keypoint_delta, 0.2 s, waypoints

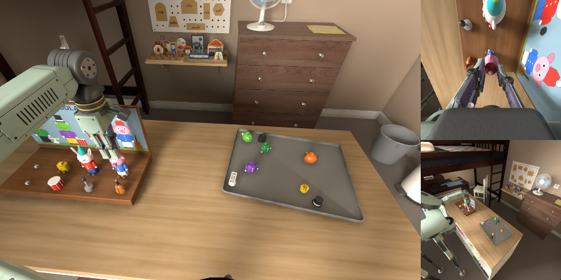R -286 416 421, 0 100 0, 4 0 100, 24. Base. Head 5 42. Camera 1352, 0 67 74, 100 0 0

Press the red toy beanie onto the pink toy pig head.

R500502500499500510501500490 B500499500 E504500
